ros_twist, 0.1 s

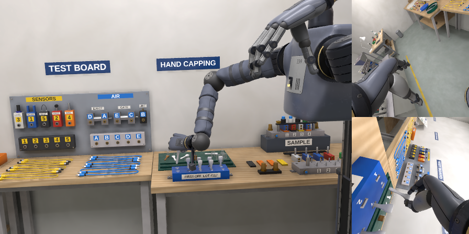R 488 -420 115, -10 -90 -42, 97 -18 16, 7, tips 15 31 124, 16 60 125, 6 44 67, -10 42 59, -22 41 54. L 291 365 485, 0 0 -100, -100 0 0, 96, tips 15 12 123, 21 -106 124, 4 -106 125, -13 -107 122, -28 -104 102. Base. Camera 519 995 505, -2 -99 -17, -100 2 -4

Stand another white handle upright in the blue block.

right_twist: {linear: {x: 0.023, y: 0.074, z: 0.004}, angular: {x: -0.39, y: 0.40, z: 0.42}}
right_gripper: {position: 0.000}
right_thumb: {thumb_x: 0.000, thumb_y: 0.000, thumb_z: 0.000}
right_index: {index_x: 0.000, index_y: 0.000, index_z: 0.000}
right_middle: {middle_x: 0.000, middle_y: 0.000, middle_z: 0.000}
right_ring: {ring_x: 0.000, ring_y: 0.000, ring_z: 0.000}
right_little: {little_x: 0.000, little_y: 0.000, little_z: 0.000}
left_twist: {linear: {x: 0.000, y: 0.000, z: 0.000}, angular: {x: 0.00, y: 0.00, z: 0.00}}
left_gripper: {position: 0.096}
left_thumb: {thumb_x: 0.000, thumb_y: 0.000, thumb_z: 0.000}
left_index: {index_x: 0.000, index_y: 0.000, index_z: 0.000}
left_middle: {middle_x: 0.000, middle_y: 0.000, middle_z: 0.000}
left_ring: {ring_x: 0.000, ring_y: 0.000, ring_z: 0.000}
left_little: {little_x: 0.000, little_y: 0.000, little_z: 0.000}
cmd_vel: {linear: {x: 0.000, y: 0.000}, angular: {z: 0.00}}
